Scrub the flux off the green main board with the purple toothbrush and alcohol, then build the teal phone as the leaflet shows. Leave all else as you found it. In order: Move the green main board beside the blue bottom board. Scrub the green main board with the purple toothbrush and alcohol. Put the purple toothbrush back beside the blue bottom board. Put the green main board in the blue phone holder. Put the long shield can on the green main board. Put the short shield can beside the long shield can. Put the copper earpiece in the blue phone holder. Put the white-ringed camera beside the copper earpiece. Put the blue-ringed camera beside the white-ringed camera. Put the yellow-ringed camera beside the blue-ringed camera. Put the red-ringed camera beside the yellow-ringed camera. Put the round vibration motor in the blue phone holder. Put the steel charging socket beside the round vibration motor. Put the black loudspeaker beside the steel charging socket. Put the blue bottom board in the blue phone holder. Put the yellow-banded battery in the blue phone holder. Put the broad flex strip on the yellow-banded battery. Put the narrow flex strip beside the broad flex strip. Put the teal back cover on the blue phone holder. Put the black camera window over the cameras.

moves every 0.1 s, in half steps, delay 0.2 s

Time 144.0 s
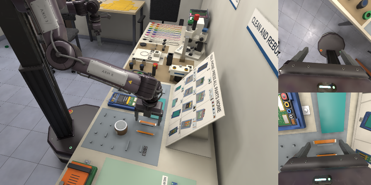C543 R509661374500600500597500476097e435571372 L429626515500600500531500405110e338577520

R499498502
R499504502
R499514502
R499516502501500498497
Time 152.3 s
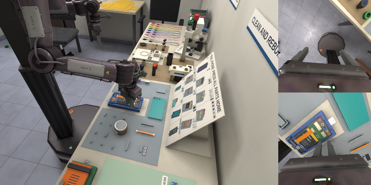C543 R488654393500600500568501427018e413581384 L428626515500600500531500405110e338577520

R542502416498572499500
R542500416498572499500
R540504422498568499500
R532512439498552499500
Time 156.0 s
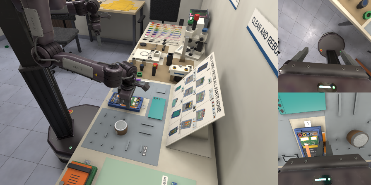C543 R483654395500600500476500403007e402586402 L428626515500600500531500405110e338577520

R484514521
R495506506
hold
hold
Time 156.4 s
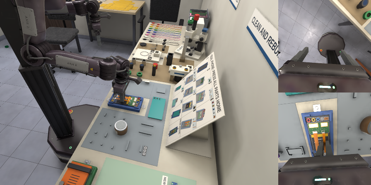C543 R476656406500600500476500403007e395584400 L428626515500600500531500405110e338577520

R497500500
R497504500
R497506500
R500504500
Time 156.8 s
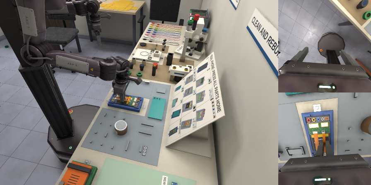C543 R476656406500600500476500403007e395584400 L428626515500600500531500405110e338577520

hold
hold
hold
R497498500501500498505
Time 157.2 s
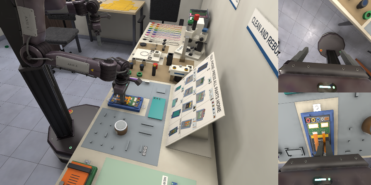C543 R476658406500600500476500403007e395584399 L428626515500600500531500405110e338577520

hold
hold
hold
R497496500
R497490500
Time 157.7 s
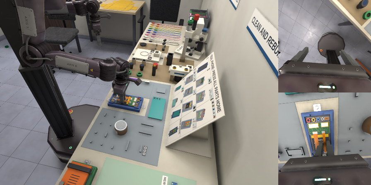C543 R476657406500600501476501403012e395584399 L428626515500600500531500405110e338577520

R498488499
R500494500
hold
R499500502500500500488
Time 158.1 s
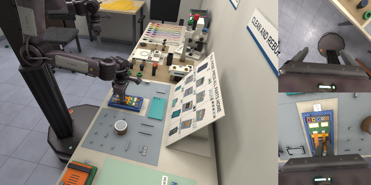C543 R476656406500600501476501403012e394584401 L428626515500600500531500405110e338577520

hold
hold
hold
hold
hold
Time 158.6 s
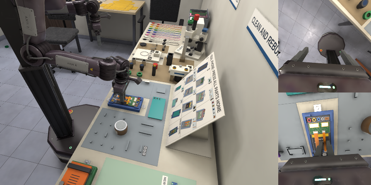C543 R476656406500600501476501403012e394584401 L428626515500600500531500405110e338577520

hold
R498502499
R498506499
R497508500
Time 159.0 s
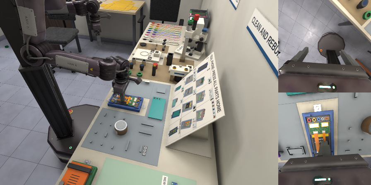C543 R476656406500600501476501403000e394584401 L428626515500600500531500405110e338577520

R497508500
R497508500
R497510500
hold
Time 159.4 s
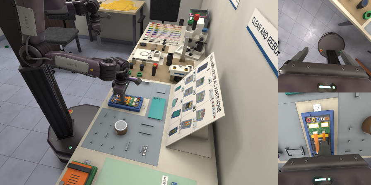C543 R476657406500600501476501403000e395584399 L428626515500600500531500405110e338577520

hold
R506490499499492502540
R517474498499482502540
R540474493500460500540e551508509
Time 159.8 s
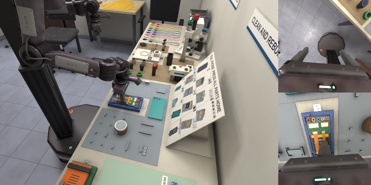C543 R476657406500600500476500403000e395584399 L428626515500600500531500405110e338577520

R560490491501438498540e576504480
R573500488500428500540e589498463
R574502489500426500540
R574502489500426500540
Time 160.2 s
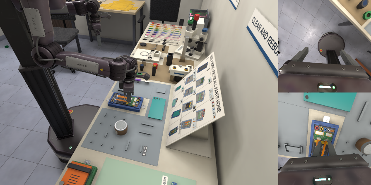C543 R487654405500600500512500401028e405586399 L428626515500600500531500405110e338577520

R573502488500428500535
R571500489500428500500
R573500491501426498500
R573502491501426498500
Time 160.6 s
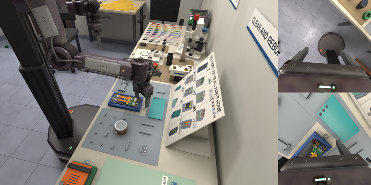C543 R504655402499600500563500422084e425582390 L428626515500600500531500405110e338577520

R567504491501432498500
R550512493500448497500
R532520494498464499500
R514514498498482499500
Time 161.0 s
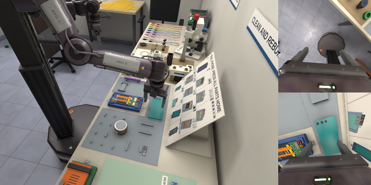C543 R519656400500600500594501465084e443573384 L429626515500600500531500405110e338577520

hold
hold
hold
R499508502
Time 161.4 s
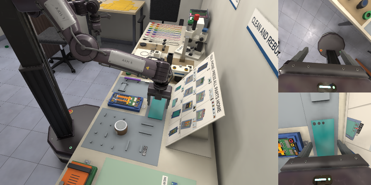C543 R522659399500600500597500476084e448570385 L428626515500600500531500405110e338577520

R499518502500500500497
R498516503
R498508503
hold
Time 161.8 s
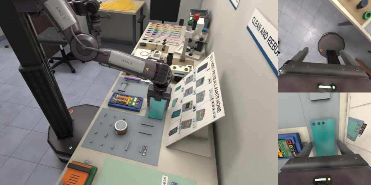C543 R522662399500600500597500476084e449570385 L428626515500600500531500405110e338577520

R497498500500500500497
hold
R497498500501500498497
hold
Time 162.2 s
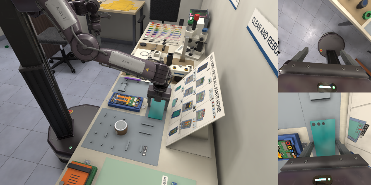C543 R522663399500600500597500476078e449570386 L428626515500600500531500405110e338577520

R497498500500500500497
hold
R499498502500500500497
hold
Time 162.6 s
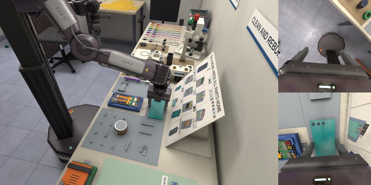C543 R522663399500600500597500476072e449570385 L428626515500600500531500405110e338577520

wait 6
R496472502
R490448503500506500500
R470452507500532500500
R443470514500558500500
